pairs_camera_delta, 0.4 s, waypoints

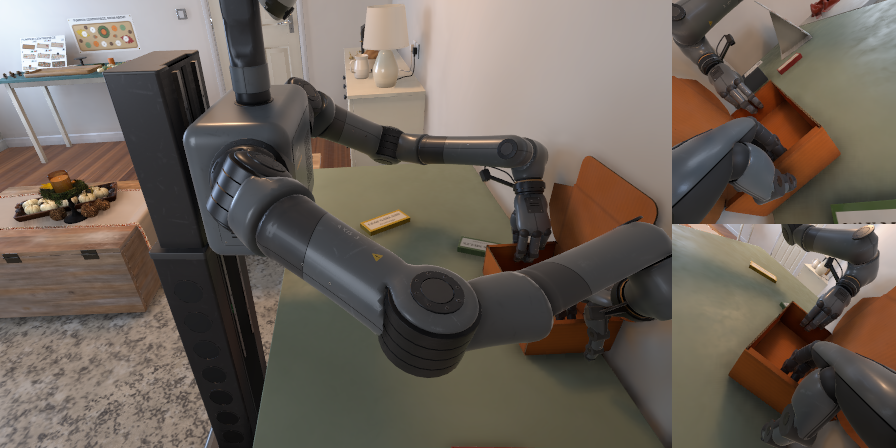R 424 192 710, 5 85 53, -3 -53 85, 63, tips 17 6 124, 27 86 125, 6 86 124, -13 40 67. L 418 68 922, 6 85 53, 5 -53 85, 5, tips 17 -36 124, 24 -57 124, 6 -56 124, -14 -43 56. Base. Camera 1406, -6 -84 -53

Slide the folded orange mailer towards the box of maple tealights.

R: position x=-3 y=-2 z=+12 rotation rx=+0.1 ry=+0.1 rz=+0.0 grip=-14 thumb thumb_x=+0 thumb_y=+6 thumb_z=+0 index index_x=+0 index_y=-8 index_z=+0 middle middle_x=+0 middle_y=-8 middle_z=+0 ring ring_x=+0 ring_y=+1 ring_z=+1 | L: position x=+0 y=+0 z=+0 grip=-5 thumb thumb_x=-1 thumb_y=-14 thumb_z=-5 index index_x=+0 index_y=+5 index_z=-2 middle middle_x=+0 middle_y=+8 middle_z=-4 ring ring_x=+0 ring_y=+0 ring_z=+0 | base forward=+0 left=+0 turn_left=+0.0
